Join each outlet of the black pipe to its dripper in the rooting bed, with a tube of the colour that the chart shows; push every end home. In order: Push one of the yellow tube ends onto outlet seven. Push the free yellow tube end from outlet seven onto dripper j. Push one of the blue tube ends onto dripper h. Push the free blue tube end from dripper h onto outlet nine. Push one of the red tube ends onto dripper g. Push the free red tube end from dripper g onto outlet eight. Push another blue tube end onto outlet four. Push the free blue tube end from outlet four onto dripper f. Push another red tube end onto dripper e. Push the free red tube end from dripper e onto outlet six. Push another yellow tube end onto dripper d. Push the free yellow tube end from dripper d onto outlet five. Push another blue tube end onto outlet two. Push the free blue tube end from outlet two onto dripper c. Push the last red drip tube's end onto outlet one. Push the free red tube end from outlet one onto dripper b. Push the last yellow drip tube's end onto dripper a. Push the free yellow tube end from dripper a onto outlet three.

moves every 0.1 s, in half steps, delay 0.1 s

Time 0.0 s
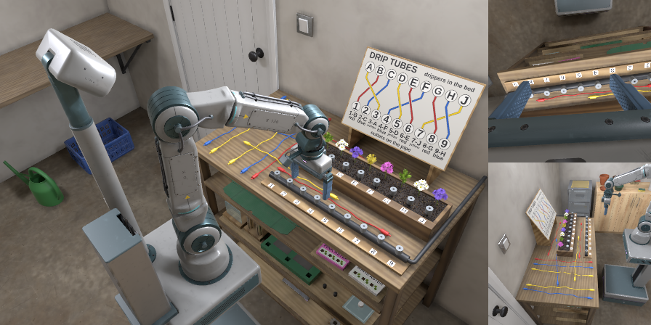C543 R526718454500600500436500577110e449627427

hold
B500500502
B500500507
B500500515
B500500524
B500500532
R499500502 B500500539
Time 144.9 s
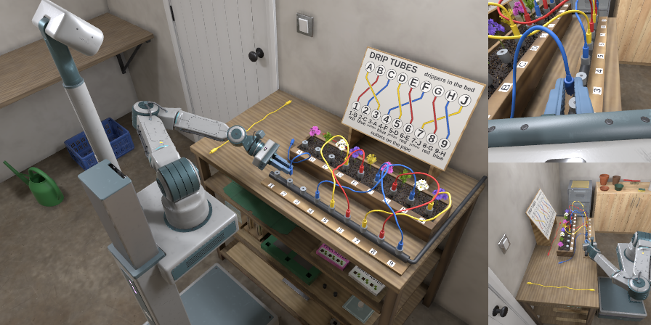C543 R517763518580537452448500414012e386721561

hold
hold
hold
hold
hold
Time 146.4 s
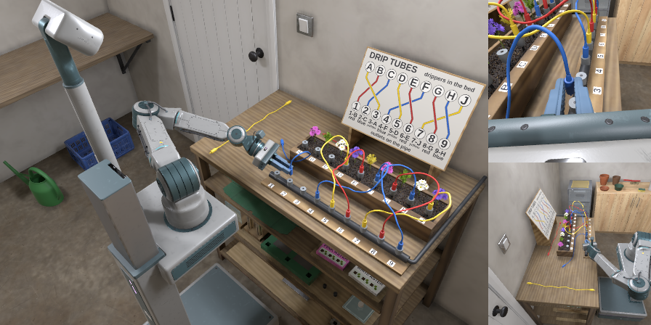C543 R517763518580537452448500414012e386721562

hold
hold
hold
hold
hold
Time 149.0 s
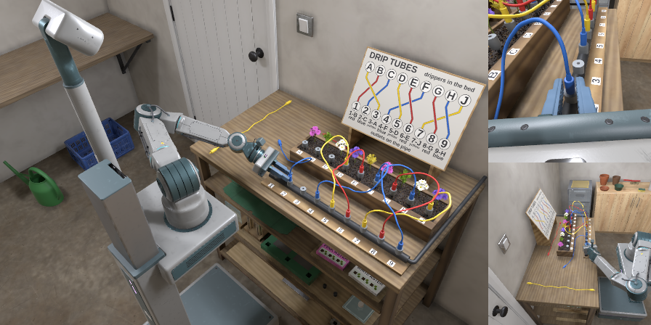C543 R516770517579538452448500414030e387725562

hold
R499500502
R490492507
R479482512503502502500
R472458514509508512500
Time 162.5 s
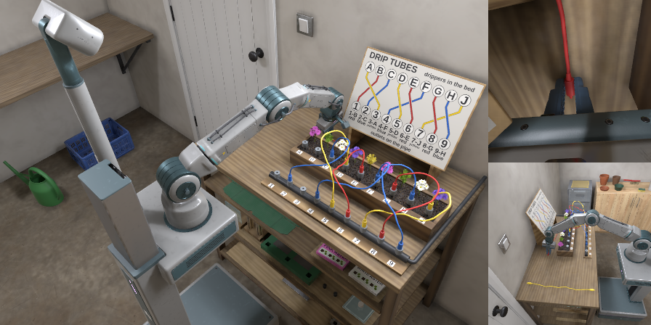C543 R562786591500598522423514438013e504692523

hold
R497484500
R492468504498500499500
R465454521494496498500
R434454543488490496500
R405462562485486494500
R395474569482484491500
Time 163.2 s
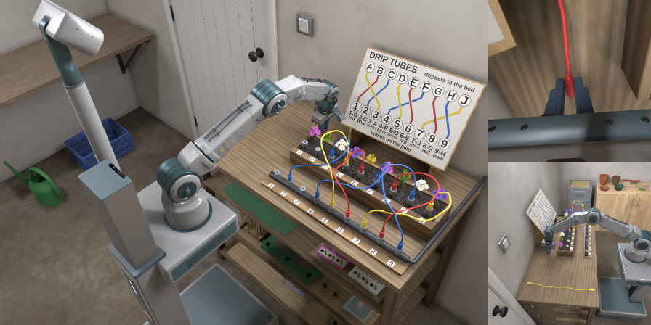C543 R555778595501598518425513435013e499686526

R389480570482482491500
R388480571482482491500
R388480571483484490500
R388480571481484489500
R387480568482484487500
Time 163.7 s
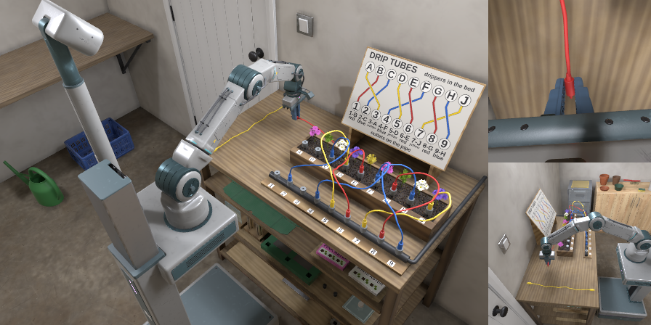C543 R527773613507600504436507423013e482680541

R385476564482484487500
R382470555483486485500
R381466546483486485500
R379460535486486485500
R378454524486488485500
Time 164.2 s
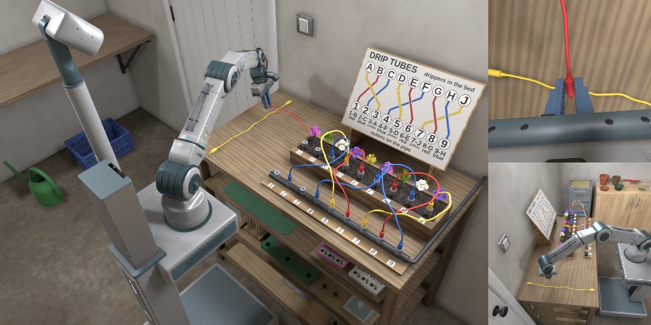C543 R498766628520598490448502415013e461681554

R377448511485488484500
R376444503486490482500
R378442494486490482500
R381440487486490482500
R381440482487492480500
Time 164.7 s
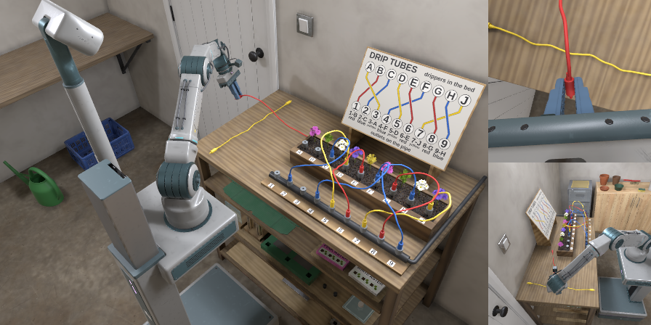C543 R466753631535592482457499410013e439675557

R382438478489494482500
R391438459488494479500
R409444438488496479500
R458464409488496479500
R509486387488498479500
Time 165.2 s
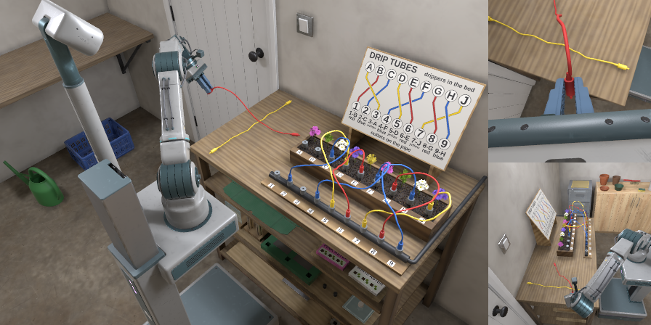C543 R438738622552582476462497408013e420666552

R555508382489500477500
R578520388489500477500
R586528394489502477500
R590530395489502477500
R590530395491504476500e503480480
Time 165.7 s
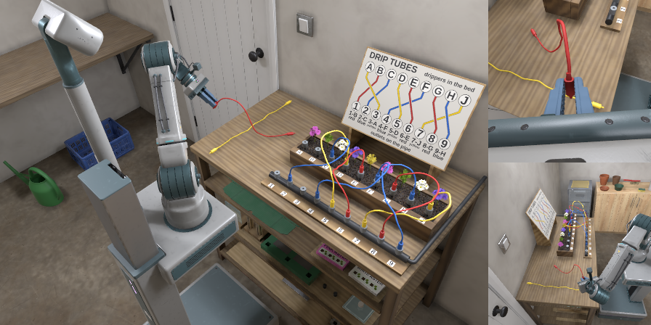C543 R450739594567568470462496407013e419652539

R589528397491504476500
R588528398491506476500
R589528397491506476500
R590530395491506476500
R587530395489506477500
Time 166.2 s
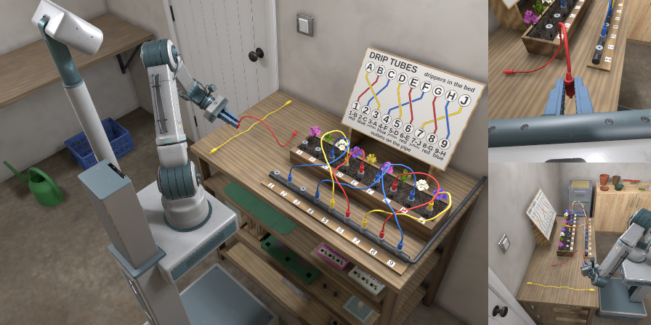C543 R473746568578549462458497409013e421649536

R586528397489508477500
R588528398489510474500
R586528400489510474500
R580528405489508477500
R565532422493506482500
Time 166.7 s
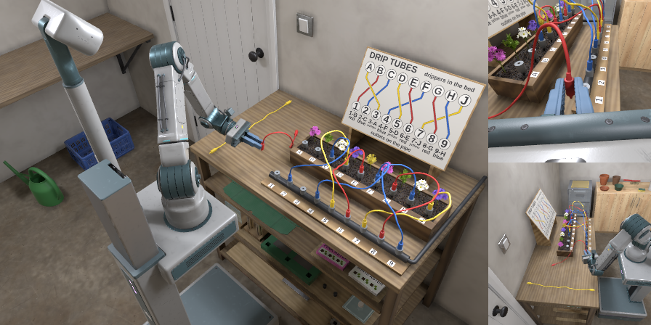C543 R495754542584527453451499413013e425656544

R550536440494504488500
R527536467e508550536
R512530487500500497500
R501516498
R500506500
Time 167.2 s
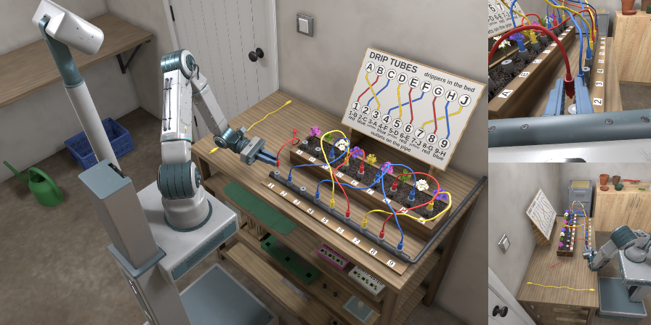C543 R506762529584517449448500414013e429669554

hold
hold
hold
hold
hold
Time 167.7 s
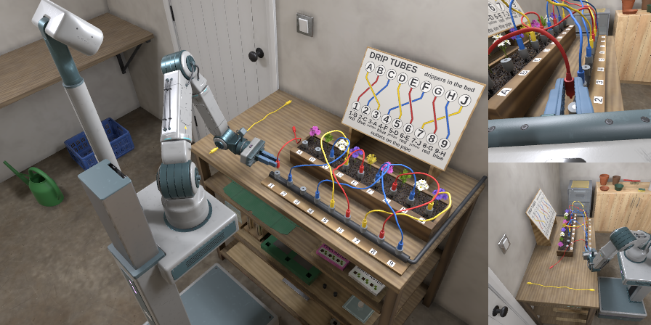C543 R506763529585517449449500414013e429670555

hold
hold
hold
hold
hold
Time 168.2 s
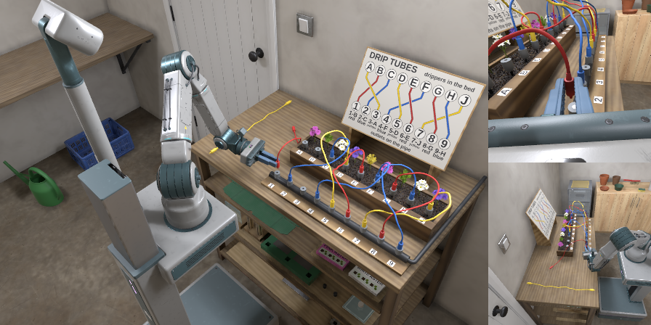C543 R506763529585517449449500414013e429669555

hold
hold
hold
hold
hold
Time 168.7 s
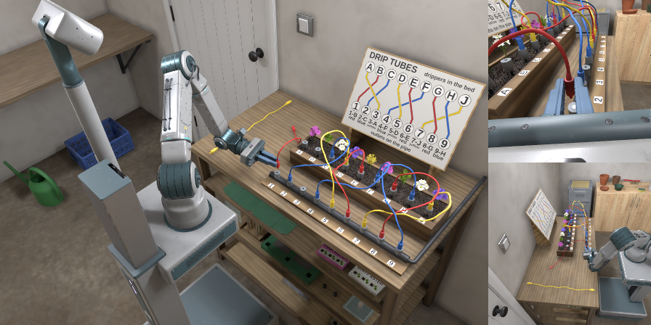C543 R506763529585517449449500414013e429669555

hold
hold
hold
hold
hold
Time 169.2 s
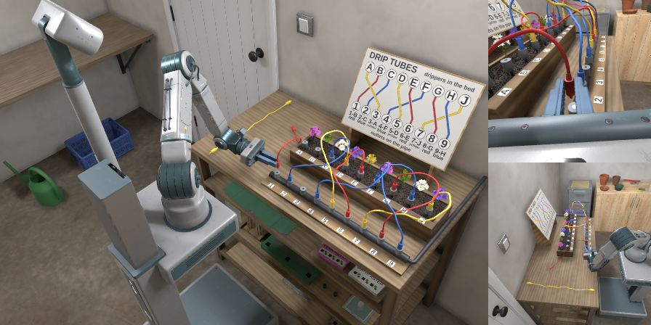C543 R506763529585517449449500414013e429669555

hold
hold
hold
R498510496
R496522495498500499500
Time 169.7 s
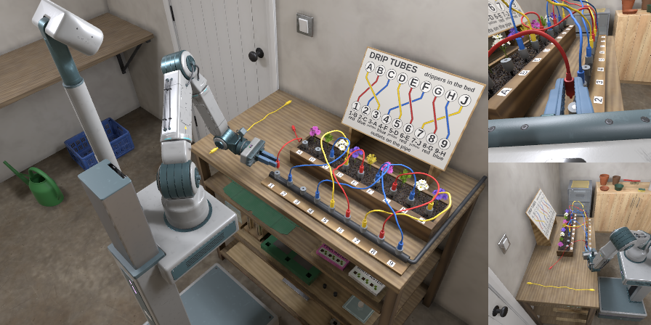C543 R506763529585517449449500414013e429669555

R498528496
R498528499
R501526498502502501500
R501524498
R503528500502500504500
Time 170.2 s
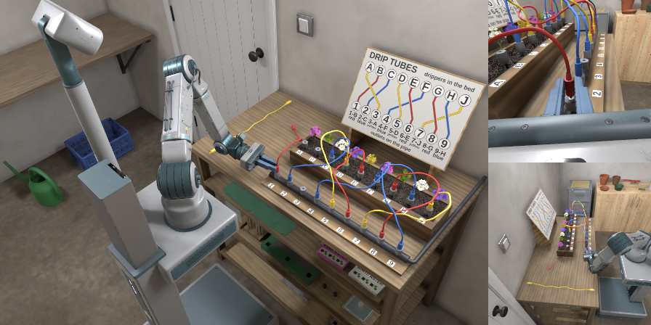C543 R505768528585516449448500414013e429676558

R503528500
R503522500
R503522500504500508500
hold
hold
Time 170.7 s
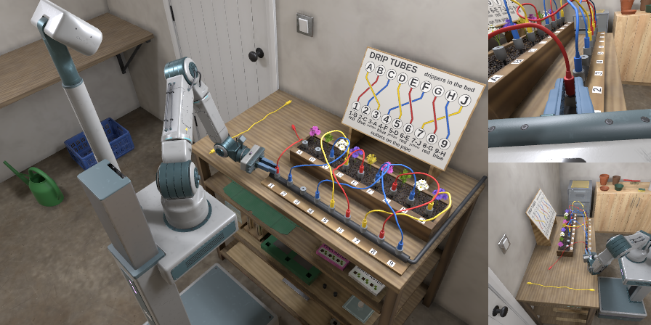C543 R505771528585514449448501415014e429679560

R503506500
R503496500
hold
hold
hold
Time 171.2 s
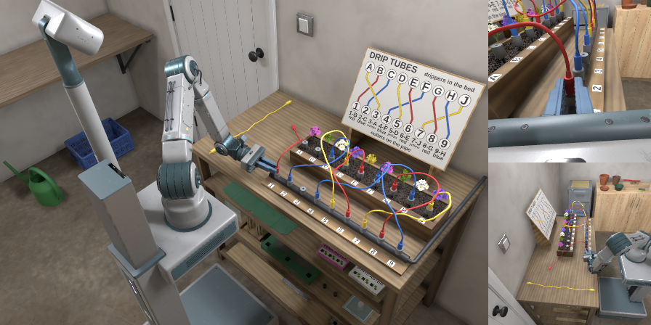C543 R505771528584519449448500415013e430676559

R501502498
R501508498
R503512500
R503514500
R503516500
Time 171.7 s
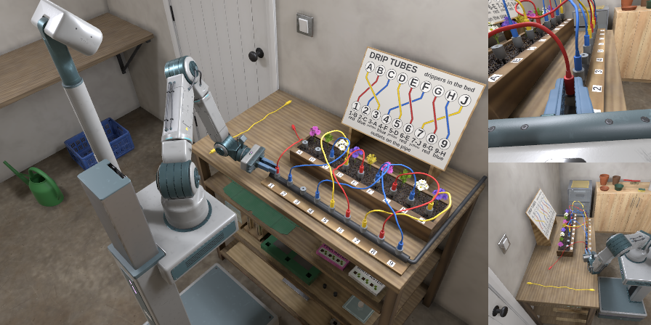C543 R505771528584517449448501415013e430677559

R503514500
R503508500
R503500500
R503498500
hold
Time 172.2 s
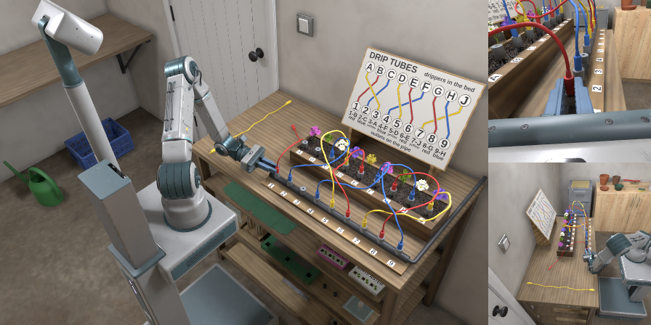C543 R505771528584518449448500415013e430677559

hold
R500498500498500499517
hold
R502500501
hold
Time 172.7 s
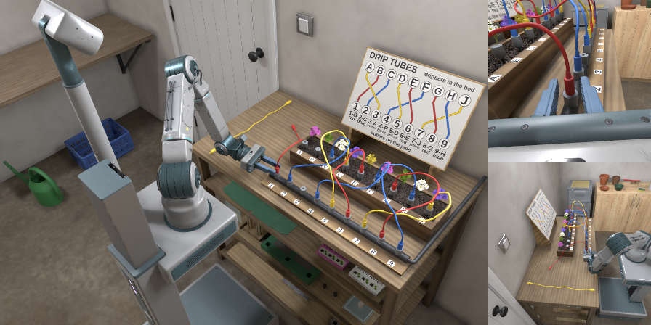C543 R505771528584518449448500415030e430676559

R495496504
R482488511
R470466517505502506500
R463434523513510517500
R477418538520520530500
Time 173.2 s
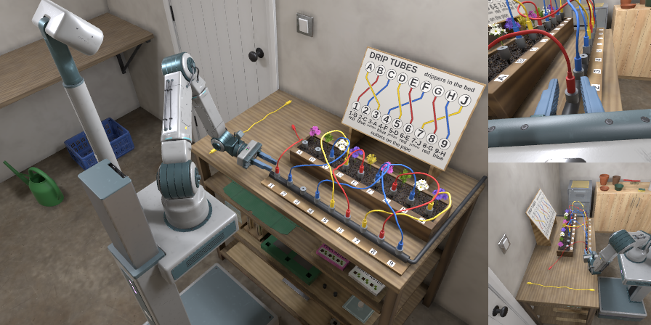C543 R501766531583521448447500415030e428672556

R500428564530526540500
R521460593537530545500
R534500612541532545500
R540532621544534545500
R543548624548532543500
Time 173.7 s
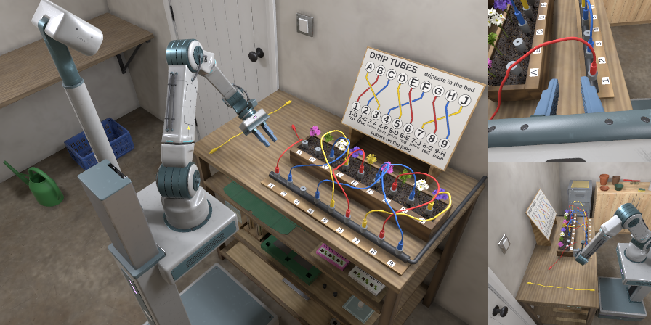C543 R503756552554562444428500431030e440651537

R541550622550532540500
R540544624554532535500
R535534628558534533500
R530518631559534531500
R523492627560532527500
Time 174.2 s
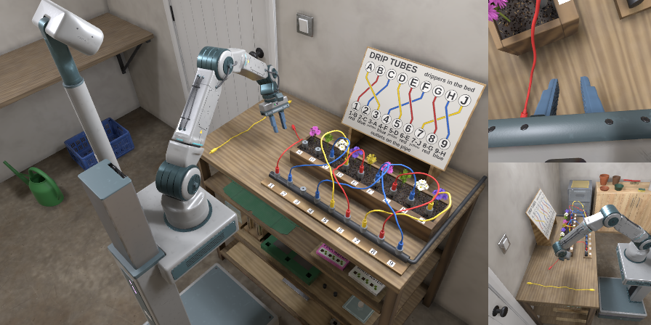C543 R512765584516594470411500454030e462660539

R515462621559532524500
R520470597560532520500
R542514568558530516500
R557556534550526512500
R556572512541522508500
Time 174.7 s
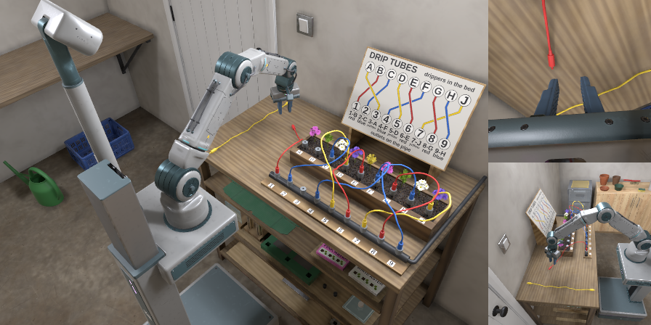C543 R519763608497598518402500480030e476664533

R541564498526514505500
R526548495513508502500
R514530498
hold
hold
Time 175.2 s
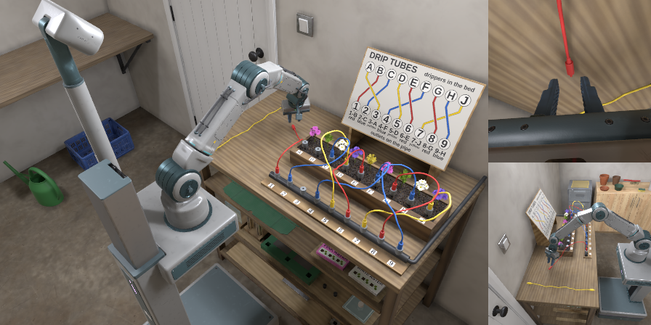C543 R528774608496594534401500488030e488671528

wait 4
R499502502
hold
hold
hold
R499512502504498501500
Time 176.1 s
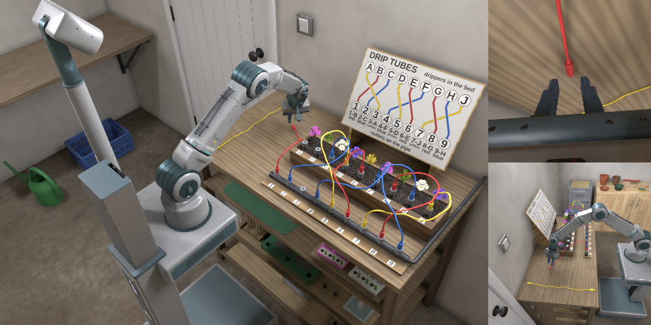C543 R527775609496594534401500488030e488671528

R498528506509496502500
R500542507510494500500
R501546506509496502500
R498538503
R500528500503500500500
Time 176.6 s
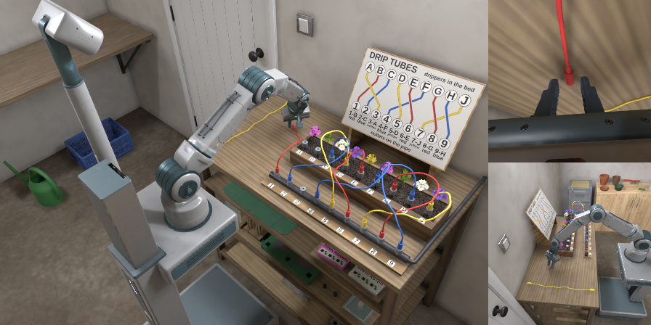C543 R527783610494592540401500485030e492676527

R499514502
R498506499
hold
R501500498500500500470
R500500500
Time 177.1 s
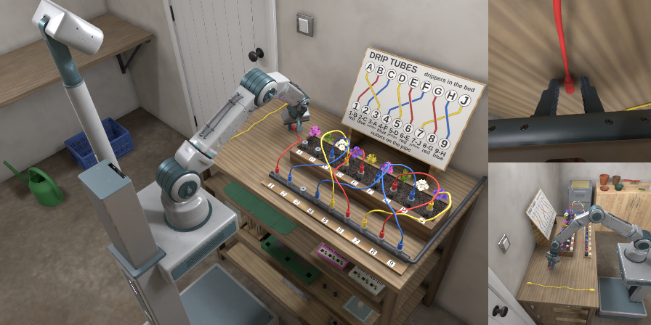C543 R527786610494591540401500485029e494678527

hold
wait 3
R499484494
R497466488497498500500
R497432478487492498500
R493406470472484494500
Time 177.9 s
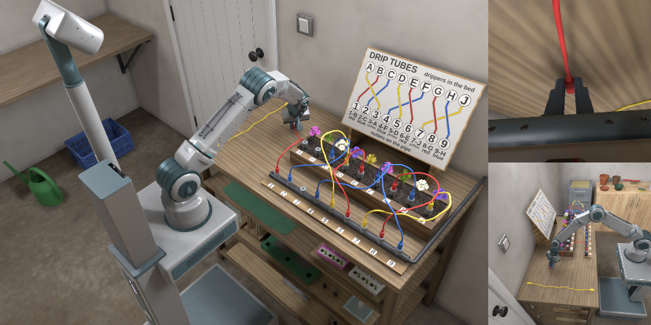C543 R527781608494592539401500484013e491673526

R489386462456474490500
R488382449446468485500
R485392429440466480500
R482408410441466476500
R475434392441464472500
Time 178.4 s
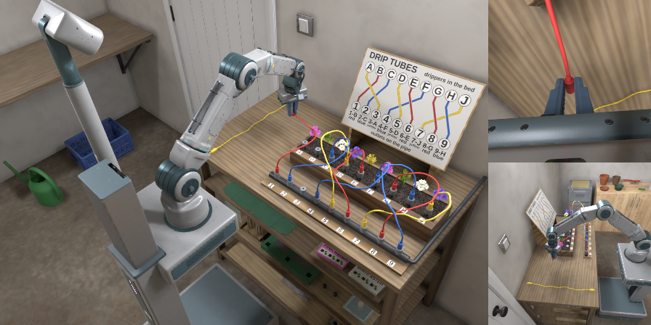C543 R524755595501600499408501460013e474659530

R475456379443464470500
R479474370445464467500
R491482371447466464500
R525490382451466459500
R565496399452464457500
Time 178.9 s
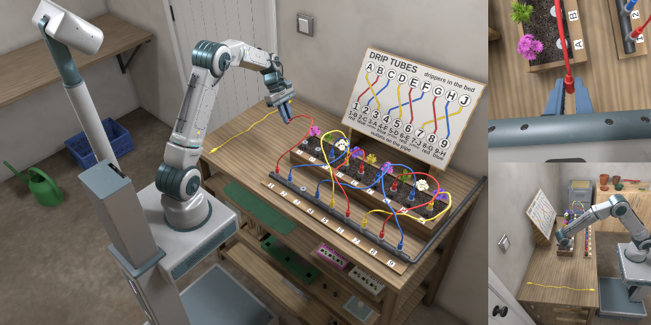C543 R519746567531588463423501436013e459649527

R595502421458464456500
R605504438463466455500
R593514454471472461500e497538548
R572524466479480472500
R541528481489488484500
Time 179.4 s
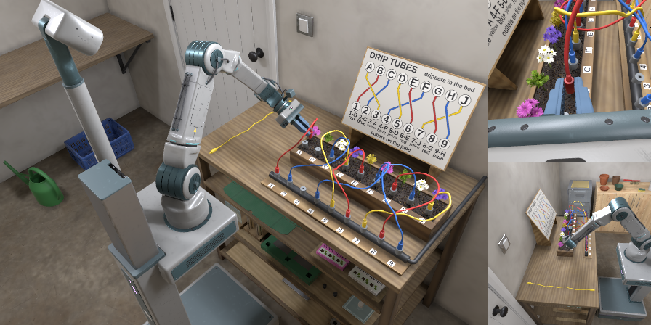C543 R540747548570554453444500417013e455652533

R519526491
R504516498
hold
hold
hold
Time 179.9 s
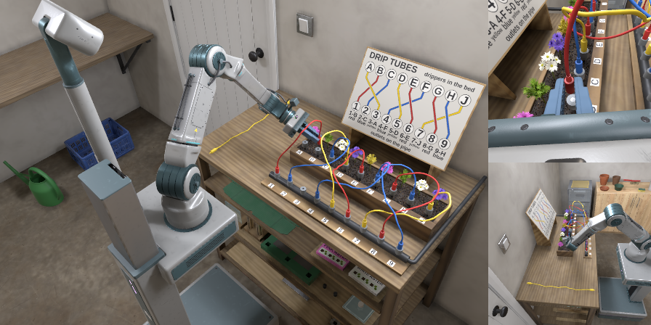C543 R546752546576547454448500414013e457657538

R498512499498500499500
R496522499498500496500
R496528499
R497528500
R500526500
R500526500500500503500
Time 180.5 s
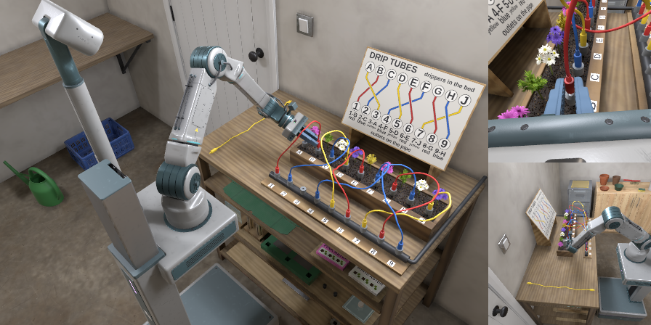C543 R545756546576545454448500414013e457660541

R502528501502500504500
R503530500502500507500
hold
R500522500
hold
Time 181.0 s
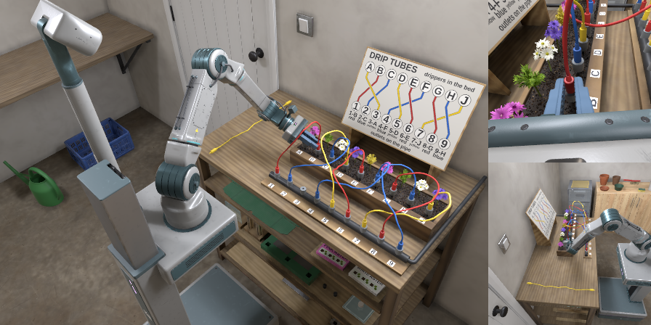C543 R545759546576545454448500415013e458663543

hold
R500508500
R500498500
R500496500
hold
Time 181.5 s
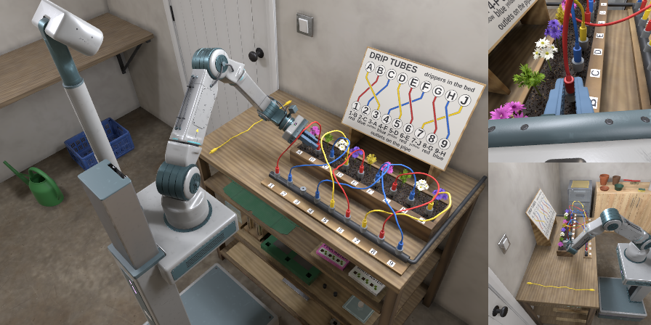C543 R545759546576546454448500415013e458662542

R500496500
hold
hold
R500496500501500498517
hold
hold
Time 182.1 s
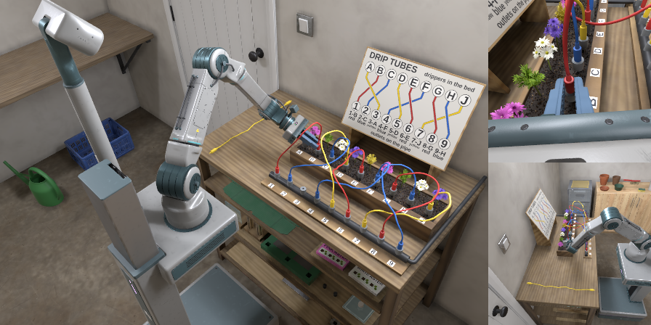C543 R545759546575547454448500415024e458661541

hold
R497500500
R488492506
R474484515500498503500
R444474528506490509500
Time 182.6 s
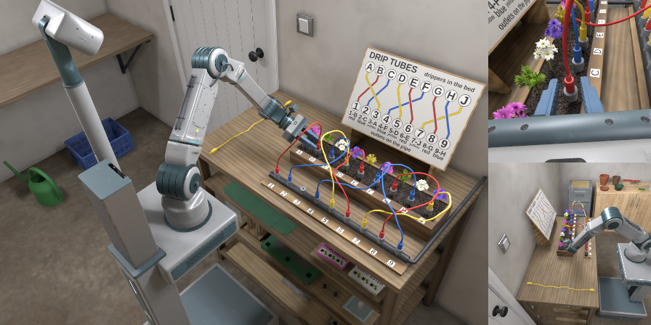C543 R544758546575547454448500415030e457660541

R415466537510480520500
R391466539515468533500
R381476539518460543500
R374488539516456549500
R371498539514454552500
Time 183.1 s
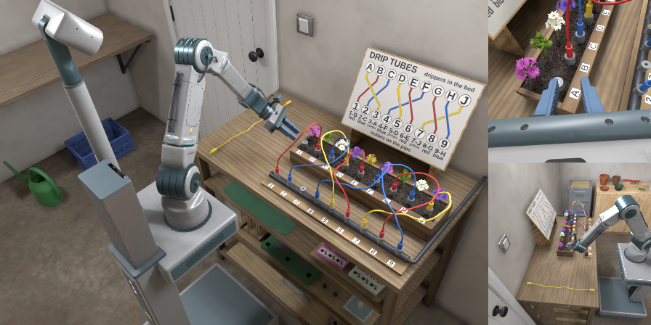C543 R520751556569569479471500404030e446640521

R371508539508454553500
R373518538504454555500
R374530536498454556500
R374536536497454555500
R375540535492454554500
